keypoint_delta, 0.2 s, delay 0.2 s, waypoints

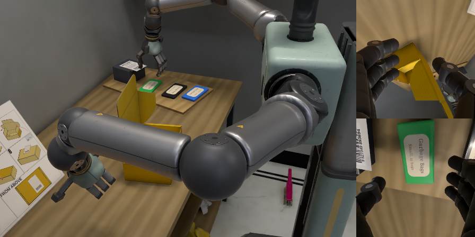R -140 682 1513, -11 99 8, 92 13 -38, 83, tips 0 -51 145, 23 50 147, 0 50 147, -23 49 147. L -233 626 700, -1 82 58, -77 -38 52, 45, tips 0 32 145, 23 -30 147, 0 -30 147, -23 -30 147. Base. Camera 799, -1 54 84, 100 2 0

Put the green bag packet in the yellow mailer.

R485541513519513482523492486t500500500i500500500m500500500r500500500 L500501499503502498496498502t500500500i500501500m500500500r500501500 B499500500
